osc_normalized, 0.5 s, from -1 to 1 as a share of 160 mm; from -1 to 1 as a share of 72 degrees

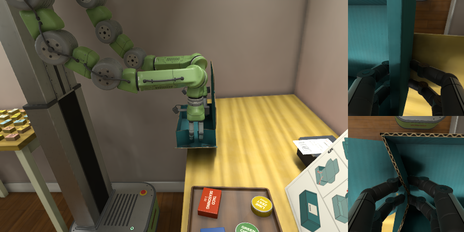R 525 -101 36, -4 0 -100, -6 100 0, 0, tips 20 -6 144, 18 9 145, -18 6 144, -18 -9 145. L 549 126 27, 5 -20 -98, -4 98 -20, 5, tips 19 12 143, 18 -10 143, -18 -11 143, -18 10 143. Base. Camera 574 -867 521, -15 88 -44, 99 12 -10

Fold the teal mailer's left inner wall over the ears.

[0.002, 0.000, -0.001, 0.000, 0.000, 0.000, 0.76, -0.009, -0.101, 0.000, 0.000, 0.093, 0.010, 0.000, 0.113, 0.027, 0.000, -0.118, 0.027, 0.007, -0.002, -0.003, -0.003, 0.001, -0.002, 0.94, 0.000, 0.021, 0.010, 0.000, -0.030, 0.014, 0.000, -0.024, 0.008, 0.000, 0.036, 0.015, 0.000, 0.000, 0.000]
